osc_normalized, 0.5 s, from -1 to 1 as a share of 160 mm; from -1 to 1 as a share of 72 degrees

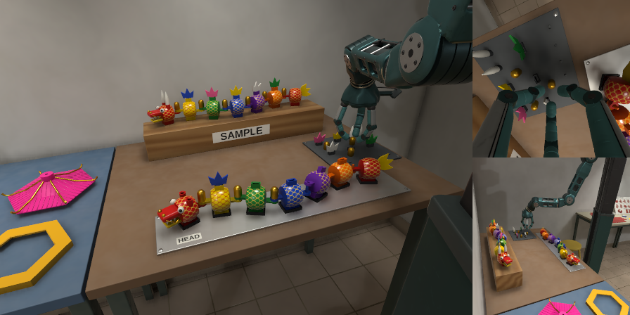R 512 45 853, 0 0 -100, -92 39 0, 25, tips 0 -21 153, 18 10 152, -18 10 152. Base. Camera -263 226 1187, 86 19 -47, 19 -98 -5

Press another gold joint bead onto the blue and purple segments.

[-0.010, 0.007, -0.101, 0.000, 0.000, 0.000, 0.66, 0.000, 0.000, 0.000, 0.000, 0.000, 0.000, 0.000, 0.000, 0.000, 0.000, 0.000, 0.000]
